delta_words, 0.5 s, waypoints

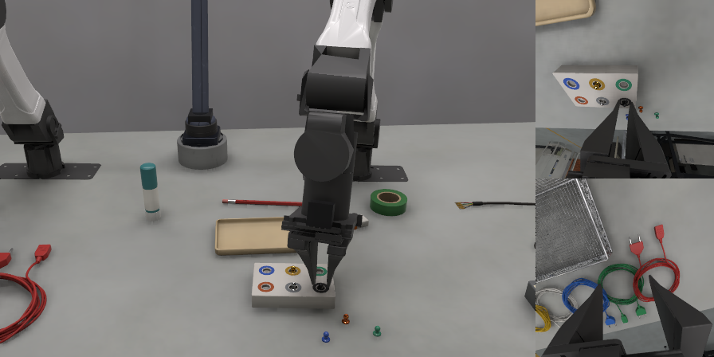R -434 358 627, 4 100 7, 100 -3 -4, 75. L 71 439 582, -9 94 -33, 97 1 -25, 17. Camera 474, 0 45 89, 100 0 0

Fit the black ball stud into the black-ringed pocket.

R right 0 L right 5 up 52 away 20 tipnear 1 open 27
